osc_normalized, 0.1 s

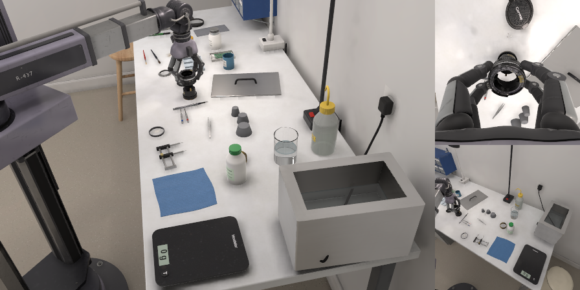R 233 650 82, 0 0 -100, 40 92 0, 45, tips 19 -31 146, 18 30 146, -18 31 147, -18 -33 147. Camera 1166 -395 854, -49 62 -62, 82 57 -7

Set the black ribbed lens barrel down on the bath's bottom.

[0.000, 0.000, 0.061, 0.000, 0.000, 0.000, 0.52, 0.000, 0.000, 0.000, 0.000, 0.000, 0.000, 0.000, 0.000, 0.000, 0.000, 0.000, 0.000]
